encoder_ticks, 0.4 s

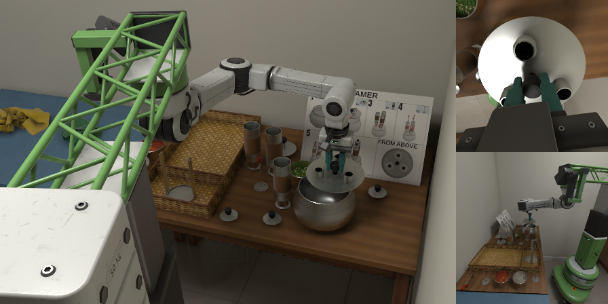R joints 15 80 92 93 -80 -88 -97, 544 -433 211, 0 0 -100, -21 -98 0, 27. Torso joints 479. Base. Camera -796 -369 1249, 79 15 -59, 13 -99 -8
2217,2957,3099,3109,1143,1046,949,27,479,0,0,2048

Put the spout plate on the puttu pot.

2163,2930,3128,3161,1175,1060,961,0,479,0,0,2048
